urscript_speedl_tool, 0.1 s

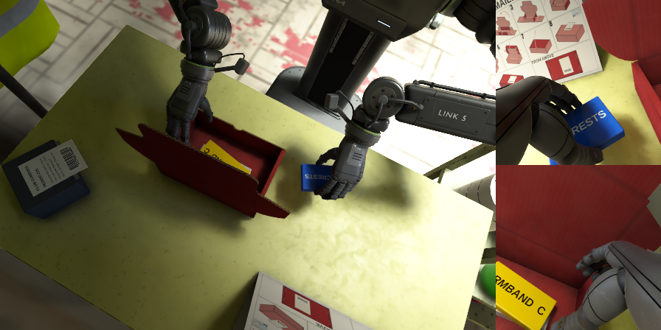R -57 618 295, 14 96 -24, -57 -12 -81, 69, tips 12 -1 105, 18 80 105, 3 80 105, -10 80 102, -23 78 90. L 202 631 205, -31 95 -3, 9 6 99, 53, tips 13 -7 105, 18 -72 106, 3 -72 105, -10 -72 102, -23 -71 92. Base. Camera 730, 7 94 34, 100 -8 0

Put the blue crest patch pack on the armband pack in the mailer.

speedl(in_tool([-0.192, 0.059, -0.093, -0.21, -0.02, -0.30]), a=5) # right
rq_move(36) # right
set_thumb([0.000, 0.000, 0.000]) # right
set_index([0.000, 0.000, 0.000]) # right
set_middle([0.000, 0.000, 0.000]) # right
set_ring([0.000, 0.000, 0.000]) # right
set_little([0.000, 0.000, 0.000]) # right
speedl(in_tool([0.221, 0.017, 0.042, -0.09, 0.06, 0.19]), a=5) # left
rq_move(136) # left
set_thumb([0.000, 0.000, 0.000]) # left
set_index([0.000, 0.000, 0.000]) # left
set_middle([0.000, 0.000, 0.000]) # left
set_ring([0.000, 0.000, 0.000]) # left
set_little([0.000, 0.000, 0.000]) # left
set_base([0.000, 0.000, 0.00])
